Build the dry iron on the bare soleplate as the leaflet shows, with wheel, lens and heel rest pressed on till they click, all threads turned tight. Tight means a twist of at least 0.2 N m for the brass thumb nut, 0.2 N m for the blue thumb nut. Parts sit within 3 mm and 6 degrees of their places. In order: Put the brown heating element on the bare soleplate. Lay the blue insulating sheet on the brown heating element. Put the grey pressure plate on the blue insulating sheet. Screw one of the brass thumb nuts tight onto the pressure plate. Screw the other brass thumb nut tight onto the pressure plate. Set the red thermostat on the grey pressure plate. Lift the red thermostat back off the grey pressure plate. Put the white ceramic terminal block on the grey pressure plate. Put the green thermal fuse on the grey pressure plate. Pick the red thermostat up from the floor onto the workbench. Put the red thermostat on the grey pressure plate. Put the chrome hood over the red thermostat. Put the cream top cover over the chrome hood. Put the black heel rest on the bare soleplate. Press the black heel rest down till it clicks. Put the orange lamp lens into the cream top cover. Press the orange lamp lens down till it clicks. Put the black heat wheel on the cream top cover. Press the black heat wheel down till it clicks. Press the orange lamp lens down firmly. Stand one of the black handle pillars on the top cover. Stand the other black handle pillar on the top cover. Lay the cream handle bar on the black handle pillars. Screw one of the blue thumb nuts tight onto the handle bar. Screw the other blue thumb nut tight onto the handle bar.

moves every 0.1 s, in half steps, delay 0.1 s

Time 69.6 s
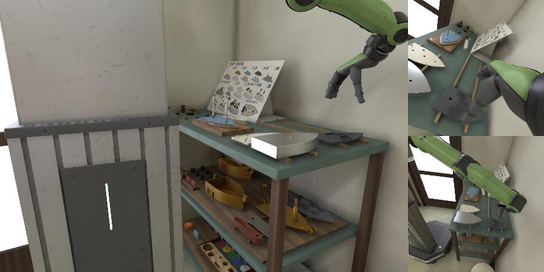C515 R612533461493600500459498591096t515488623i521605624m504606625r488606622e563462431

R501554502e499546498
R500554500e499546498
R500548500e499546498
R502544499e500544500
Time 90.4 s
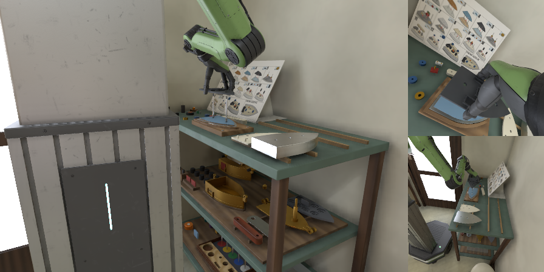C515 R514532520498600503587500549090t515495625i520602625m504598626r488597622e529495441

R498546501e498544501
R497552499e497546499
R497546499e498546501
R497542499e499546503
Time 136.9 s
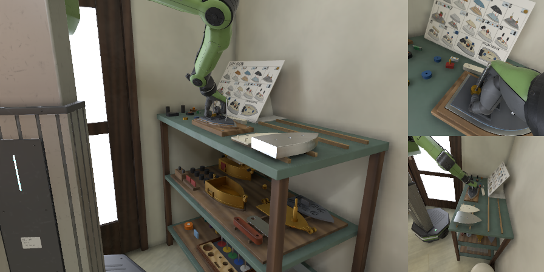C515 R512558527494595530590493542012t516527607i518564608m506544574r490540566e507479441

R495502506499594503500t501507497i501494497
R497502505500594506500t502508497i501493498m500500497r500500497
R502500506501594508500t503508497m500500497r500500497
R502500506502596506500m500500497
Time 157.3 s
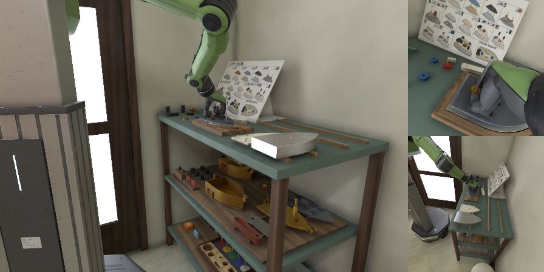C515 R512559527493595530590493544010t518528606i518563607m507543569r490540561e509475442

R501502502499594504500m500500497r500501497
R501502502501594508500t500508497m500500497
R503502501501594508500
R503502503502594506500t500507497i501494497m500501499r500501499
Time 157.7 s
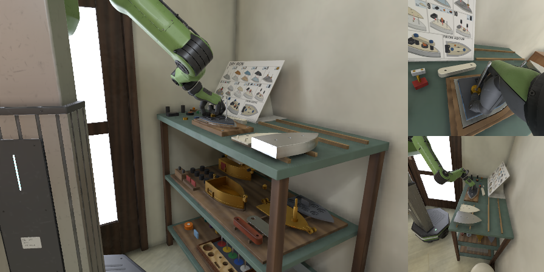C515 R511559527513595527595496468009t518529607i518563607m507543565r490541557e489505452

R503502503501580502500t500503499i500497499
R503502501500560500500t500499500i500501500m500500501r500500501
R504502501499534498500t501497500i500501500r500499501
Rt501496501i500503500
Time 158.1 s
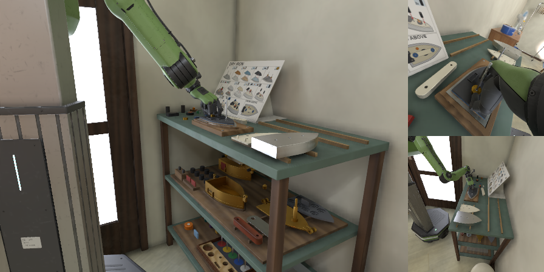C515 R511559527523596518566498425010t517529606i518564607m507544565r490542557e482510465

Rt500496500
R502498499
hold
R502500499500486500500t500501500i499501500m500500504r500499503
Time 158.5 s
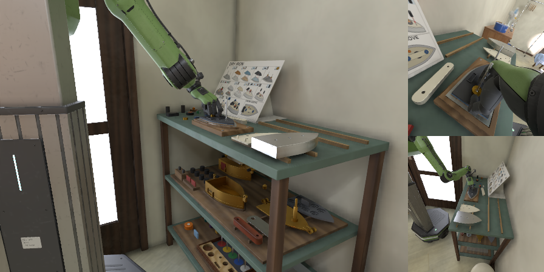C515 R512559527524596517565498424016t517524607i518567608m507543565r490541558e482510465

R502500499500466500500t500501500m500500506r500499506
R503500497500440500500i500501500m500500506
R501500497499418496500i500501500m500500505r500500505
R502500499498408494500
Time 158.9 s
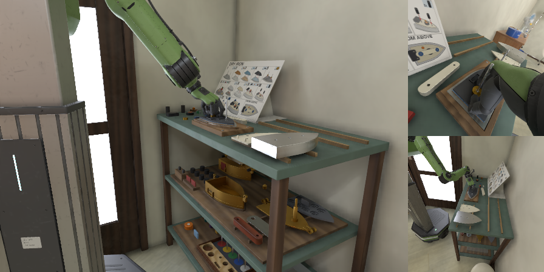C515 R512559527518596523585497448015t517525607i517568608m507543571r490540563e488505453

R502500499499406492500
R502502499500406494500
R503500501501406496500
R503500501499406503500
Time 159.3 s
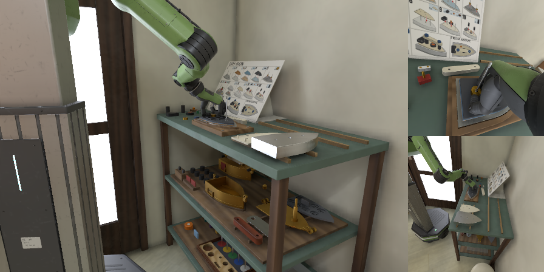C515 R512559527506595530599492506016t517525607i517569608m507543573r490540565e499492442

R501502502495408512500i500498500m500500501
R499502504490422516500i501495500
R499500504490442514500
R501500502495478506500t500503499i500499499
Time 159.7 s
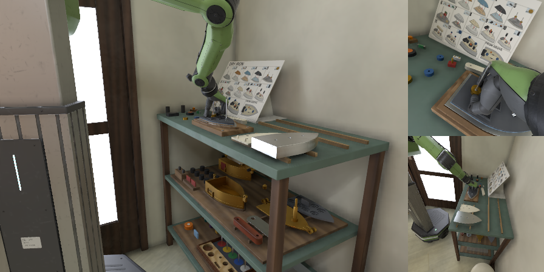C515 R511559527482596523576498565015t517525607i517567608m507543574r490540565e514464447

R501500497505518496500t500506499i500498499m500500498r500500499
R500498494511554488500t501509498i501495498m500500497r500500497
R499496496510578486500t501509498i501494498m500500497
R498500501507590489500t501509497i501494498m500500497r500500497
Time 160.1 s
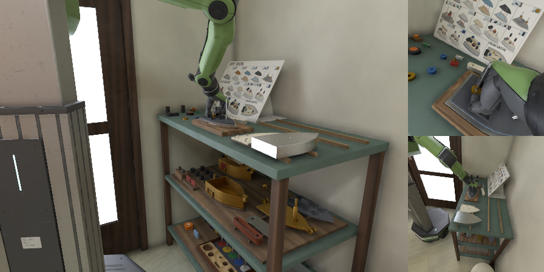C515 R512559527488596527584495554010t517528607i518563607m507543572r490540564e510473442

R497502505501592497500i500496498m500500497r500500497
R499502504499594504500i501495498m500500497
R501502504501596508500m500500497r500501497
R504502505501596508500m500500497
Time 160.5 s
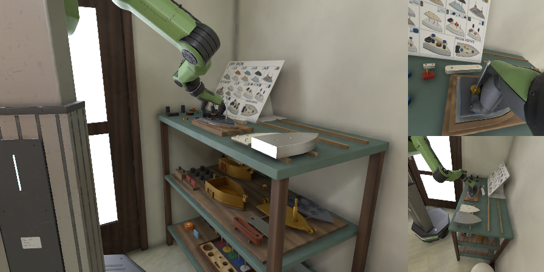C515 R511559527509595529599494489010t516529607i518563607m507543568r490540560e493500446

R504502505500596506500m500500497r500501498
R504502505501584504500t501504498i500497499m500500499r500499500
R504502505500564500500t501500500i499500500m500500502r500499501
R506502505500528500500t501498500i500502500
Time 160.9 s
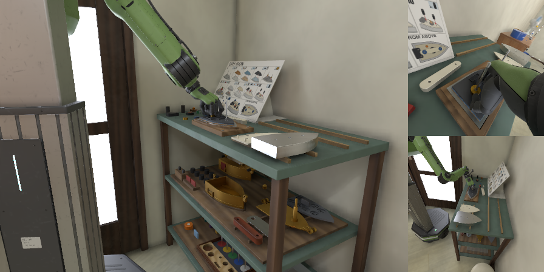C515 R511559527522596520573498432009t515529607i518563607m507543566r490541559e483509463

R507502502500486500500t501496500i500503500r500500501
R508500499500448500500t501496500i500503500
R506500498499422498500
R502500499498410494500
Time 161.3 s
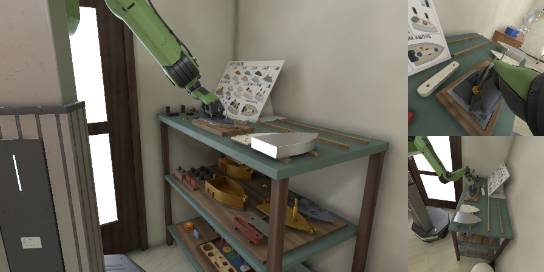C515 R512559527518596523584497446015t516525607i518566607m507543568r490540560e488506454

R500500500498406492500
R503502501499406492500
R503502501501406496500
R502502499500406500500
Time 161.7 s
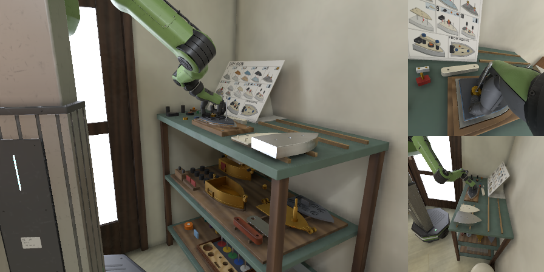C515 R512559528505595530599492511016t517524607i518567607m507543568r490540560e502487441

R503502501497408509500
R501502504492418513500t501505500i500496501m500500506r500500506
R499502503488436514500
hold
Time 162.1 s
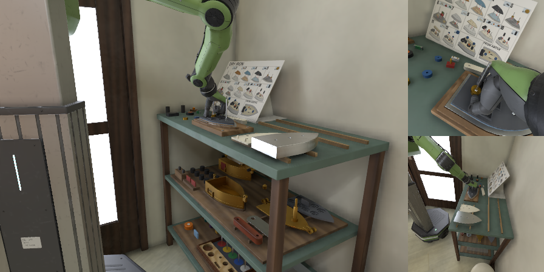C515 R511559527481596522574499568013t518526607i518565608m507543571r490540563e515461449

R502500499503510497500t499500499i500499499
R501498497510548491500t500503498i501496498m500500499r500500499
R501498497510574486500t500506497i501494496m500500497r500500497
R500500500507586489500i501495498
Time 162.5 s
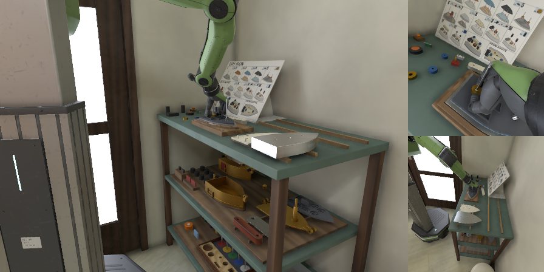C515 R512559527487596526583496556011t518527606i518563607m507543573r490540565e510472443

R499500503503592495500t500505498i500498499m500500497r500500497
R499500504499594503500t501505498i501497499m500500497r500500497
R499500504500596506500t502506497i501496498m500500497
R501502504501596508500i501495498m500500497r500501497
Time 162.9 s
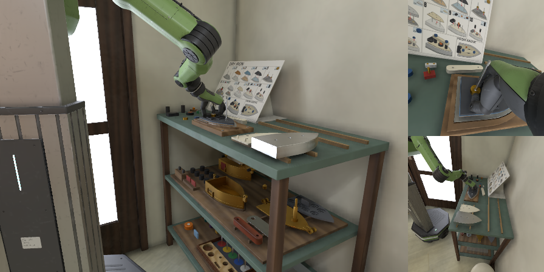C515 R511559527509595529599493492009t516529606i518563607m507543569r490540561e494499446

R504502505502596508500m500500497
R504500505501586504500t501503498i500497499m500500499r500500499
R504500505501568502500t501500500i500499500m500500501r500499501
R505500503500536500500t500498500i500501500m500500502r500499502
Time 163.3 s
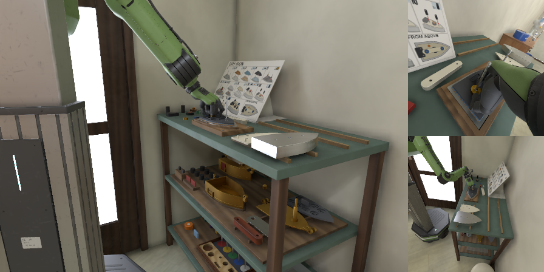C515 R511559527521596520575498434009t515529607i518563607m507543566r490541559e483509462

R504502501500494500500t500497500i500503500
R506502500500456500500t500496500i500503500
R506500498499428498500
R504500499498412494500
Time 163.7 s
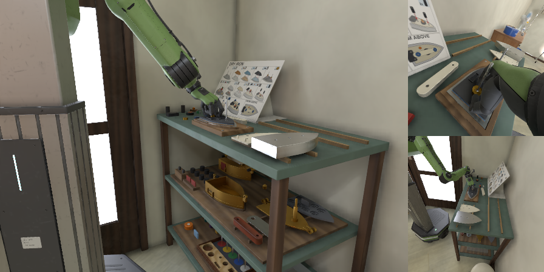C515 R512559527519596523582498443014t516525607i518566607m507543568r490540561e487506455

R502500499498406492500
R502500499499406492500
R503502501500406494500
R503502501500406500500t499500500
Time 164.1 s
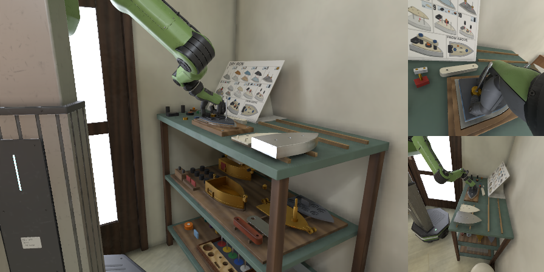C515 R512559527505595530599492508015t516524607i518567607m507543568r490540561e501489441

R502502499498408507500
R501502502492416513500t501500500i499500501m500500506r500500505
R501502504490432514500t501503499i500498499
R501502502492460509500t501506498i501495498m500501501r500501501
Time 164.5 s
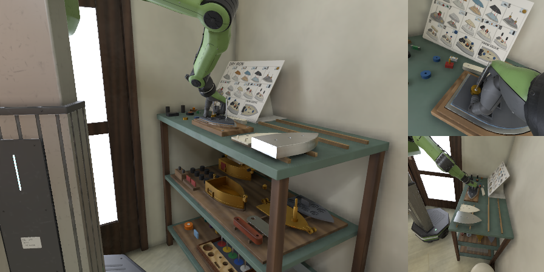C515 R511559527482596523575498566015t517525606i517567608m507543571r490540563e514462449

R502500499500502500500t500509498i501493497m500500497r501500497
R501498497508540493500t500506499i501495499
R501498497511568488500t500504499m500500497r500500497
R502498499508586487500t500502500i500498500m500500497r500500497
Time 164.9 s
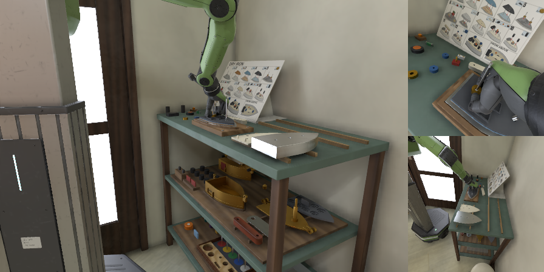C515 R511559527485596526581497559010t518528606i518563607m507543570r490540562e511470443

R498500501502592493500t500503499m500500497
R499502503501594502500t499504498i500497499m500500497r500501497
R501502502500594506500t500505497i501496498m500500497
R503502501501596508500i501495498
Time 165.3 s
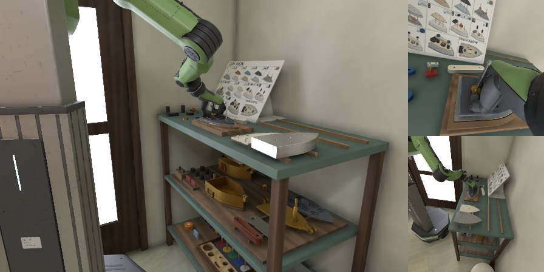C515 R511559527508595530600494495009t518529606i518563607m507543566r490541558e494499445

R503500501502596508500t500506497i501494497m500501498r500501499
R503500503501590504500t500504498i500496498
R503500503501572502500t500501500i500499500m500500501
R503500501500550500500t500499500i500501500r500499501
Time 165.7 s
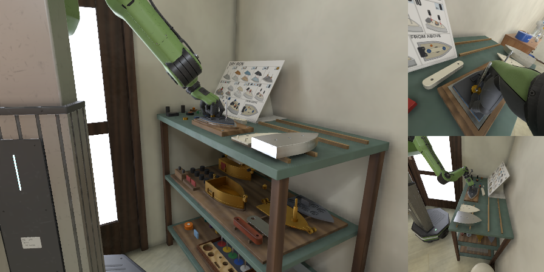C515 R511559527520596521576498435010t517529607i518564607m507544564r490542557e483509462

R504500501500524500500t501497500i500502500
R504502501500508500500t501496500i500503500
hold
R502500499t500498500
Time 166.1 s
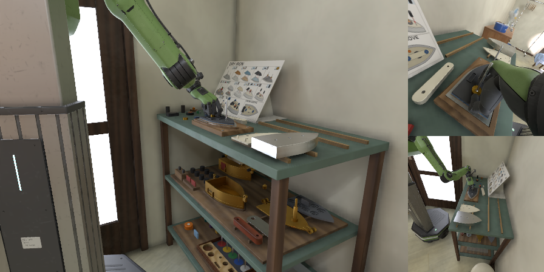C515 R512559527524596517564498423014t517526607i518566607m507544565r490541558e482510465

R502498499500494500500
R502500499500476500500t500500499i500501500m500500502r500500501
R502500499500454500500t500501500m500500505r500499504
R503500497499430498500m500500506r500499506
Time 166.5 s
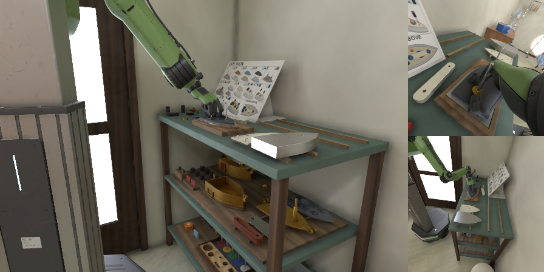C515 R512559527522596520573498431016t517525606i518567607m507544566r490541558e484509460

R501500497499414496500m500500506r500500506
R500500500498408494500r500500503
R502500499499406492500
R502500499500406494500t499501499
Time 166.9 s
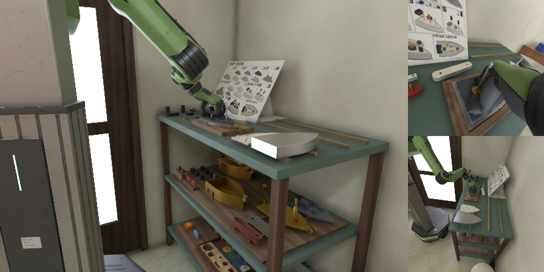C515 R512559527510595528599494487016t518525607i518568607m507543573r490540564e497496444

R503502501501406497500
R503502501498404507500
R501502502493410513500i500496501m499500501r500500502
R501502502490428514500
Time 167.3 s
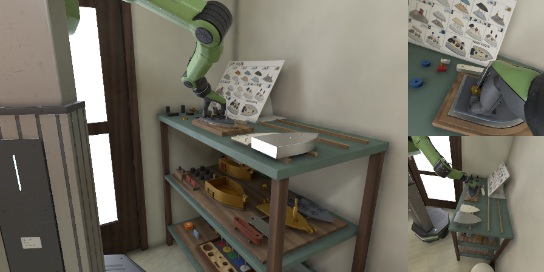C515 R512559527489596527584494554015t517526606i518568607m507543573r490540564e512467445

R501500502492458509500i499500500
R502500499500498500500t500504500i500498499r500500499
R501498497508536493500t500507499i501496498m500500497r500500497
R501498496511568488500t500509498i501493497
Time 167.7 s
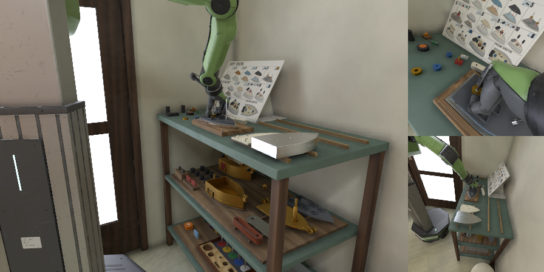C515 R511559528480596521572500569012t518527606i518565607m506543574r490540566e514464447

R499498498508588487500m501500497r500500497
R498500501502596493500t501508497m501500497r500500497
R499502504501596502500t502509496i501495498m500500497
R500502506500596506500t502509497m500500497r500500497
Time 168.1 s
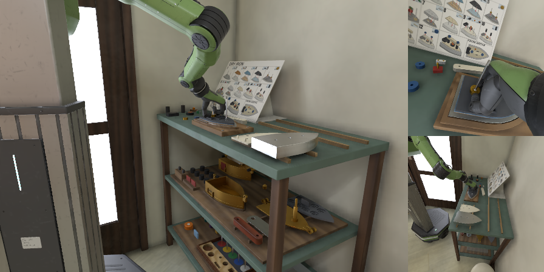C515 R511559527504595530599492513010t517528606i518563607m507543569r490540562e499493442

R502502506501596508500m500500497
R504502505502594508500m500500497r500501497
R504502505502590506500t502506498i500497499m500500499r500500499
R504502505501574502500t501501499i500499500m500500501r500500501
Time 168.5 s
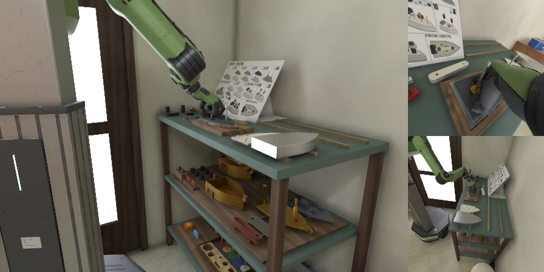C515 R511559527518595524585498447009t515529607i518563607m506543566r490541558e485508458

R506502505500546500500t501499500i500501500m500500502
R507502502500502500500t502497500i500503500
R506502500500464500500t501496500i500503500
R505500496499432498500
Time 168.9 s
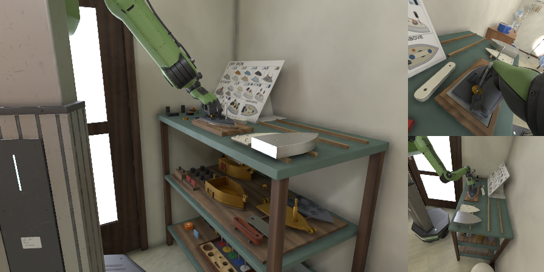C515 R512559527522596520573498432012t515527607i518565607m506543567r490540560e484509460

R503500497499414496500
R501500497498406492500
R502502499498406492500
R503502501500406494500
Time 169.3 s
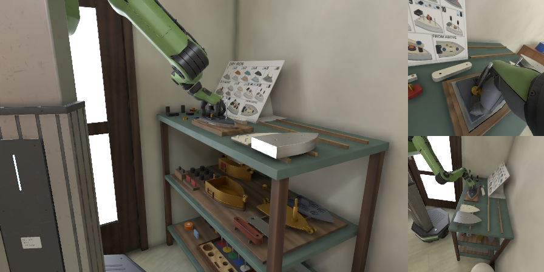C515 R512559527510595529599494487015t516524607i518566607m506543567r490540560e497496444

R503502501499406498500t499500500
R503502501497404505500
R503504503493410513500t500499500i500497501m500500507r500500506
R501502504490428514500t501502499i500499500m500500506
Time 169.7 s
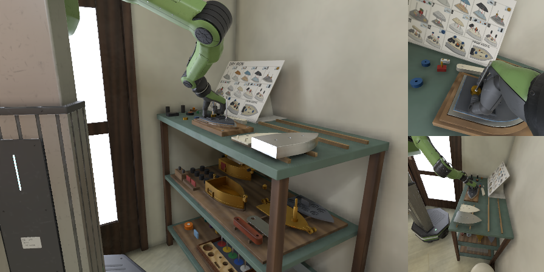C515 R512559527489596527584494554015t516525606i518566607m506543568r490540560e512468445

R501502502492456509500t500505499i500496499m500500502r500500502
R500500500500498500500t500509498i501494497m500500497r500500497
R501498497506538494500t500508498r500500497
R501498496511568488500i501495498m500500497r500500497
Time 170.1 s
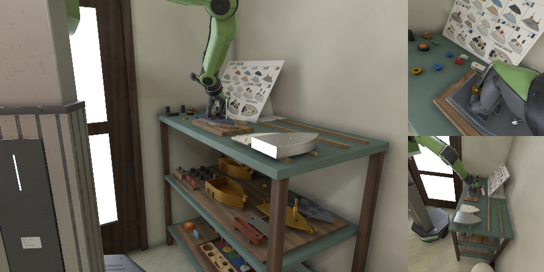C515 R511559527481596521573499569010t517528606i518563607m507543571r490540562e514464447

R502500499509586489500t500504499i500497499m500500497r500500497
R498500501503594495500t501504499m500500497
R499502503498596501500t501505498i500496499m500500497r500501497
R501502508500596506500i501495498m500500497
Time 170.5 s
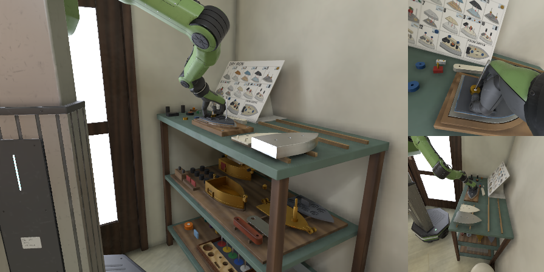C515 R511559526501595531597492521009t516529606i518563607m507543567r490540560e503486440

R502502508501596508500t503506497i501495498r500501498
R504502505502594508500t505507497i501494498m500501498r500501498
R504502505501590504500t503504498i500496498r500501499
R503502503501574502500t500501500i500499500m500500501r500500501
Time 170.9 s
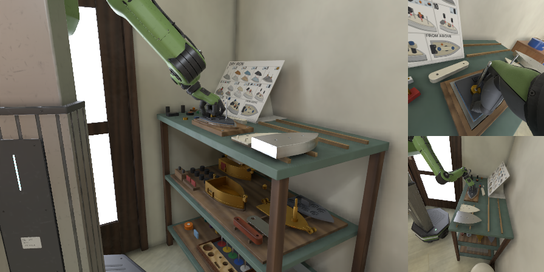C515 R511559527517596524585498447009t515529606i518563607m507544564r490542557e485508458

R505502503500546500500t499499500i500501500
R506502500500506500500t500497500i500502500r500499501
R506502498500468500500t500496501i500503500
R506500498499438498500t500497500
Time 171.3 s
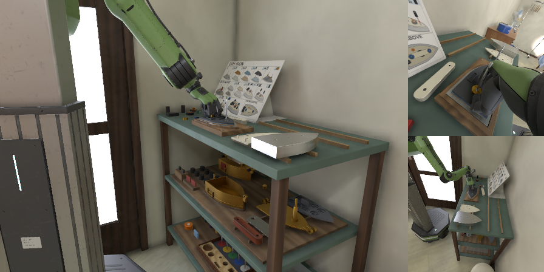C515 R511559527522596520572498431012t514528606i518565607m507543565r490541558e484509461

R504500499499422496500
R502502499498416494500t499499500
R502502499498420494500t499499500
R502502499500436494500t499499500
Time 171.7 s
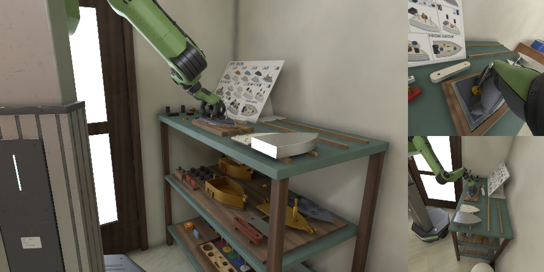C515 R512559527512595527596495473015t514525606i518567607m507543565r490541558e491502449

R502502499501456496500
R502502499499478498500t498499500
R502502499500492500500
hold
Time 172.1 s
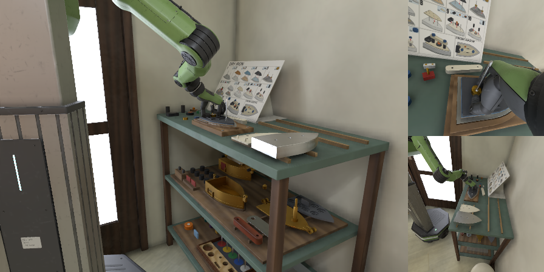C515 R511559527505595530599492507015t515526605i518567607m507543565r490541558e499493442

hold
R504500499t502502502i500496501m500500509r500499508
R502500499t503502502
Rt503503501i500495500
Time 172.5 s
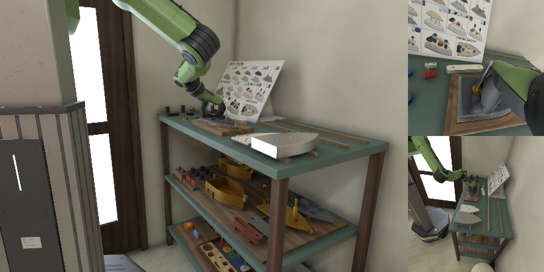C515 R511559527505595530599493507012t516527606i518565608m507543572r490540564e499493442

R504502501500504500500t502503501i500500499
R503502501501518502500t501503500r500500501
R503500501501538502500t500502499i501495498
R503500501501560504500t501510496i502485494m500500498r500500498
